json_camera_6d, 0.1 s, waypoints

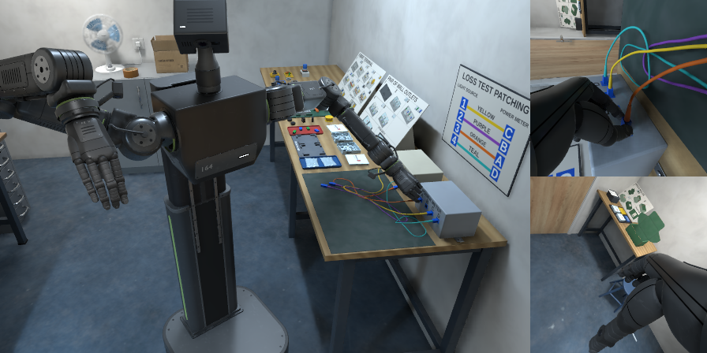R -259 16 662, 1 85 52, 57 42 -71, 81, tips 13 -10 103, 18 89 104, 3 90 105, -11 90 102, -24 88 86. L 529 77 1373, 70 58 41, -8 -50 86, 0, tips 14 -31 105, 14 -50 106, 6 -38 54, -9 -35 48, -18 -35 44. Base. Camera 836, -1 -86 -52
{"right": {"position": [-0.259, 0.016, 0.662], "rotation": [0.821, -0.304, 0.484, 0.571, 0.421, -0.705], "gripper": 0.081, "thumb": [0.013, -0.010, 0.103], "index": [0.018, 0.089, 0.104], "middle": [0.003, 0.090, 0.105], "ring": [-0.011, 0.090, 0.102], "little": [-0.024, 0.088, 0.086]}, "left": {"position": [0.529, 0.077, 1.373], "rotation": [-0.706, 0.638, 0.307, -0.082, -0.505, 0.859], "gripper": 0.000, "thumb": [0.014, -0.031, 0.105], "index": [0.014, -0.050, 0.106], "middle": [0.006, -0.038, 0.054], "ring": [-0.009, -0.035, 0.048], "little": [-0.018, -0.035, 0.044]}, "base": [0.000, 0.000, 0.000]}

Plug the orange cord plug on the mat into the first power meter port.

{"right": {"position": [-0.257, 0.015, 0.662], "rotation": [0.821, -0.304, 0.484, 0.571, 0.420, -0.705], "gripper": 0.081, "thumb": [0.013, -0.010, 0.103], "index": [0.018, 0.089, 0.104], "middle": [0.003, 0.090, 0.105], "ring": [-0.011, 0.090, 0.102], "little": [-0.024, 0.088, 0.086]}, "left": {"position": [0.532, 0.077, 1.376], "rotation": [-0.703, 0.642, 0.307, -0.091, -0.508, 0.856], "gripper": 0.001, "thumb": [0.015, -0.057, 0.092], "index": [0.018, -0.023, 0.092], "middle": [0.006, -0.037, 0.055], "ring": [-0.009, -0.035, 0.049], "little": [-0.018, -0.035, 0.043]}, "base": [0.000, 0.000, 0.000]}
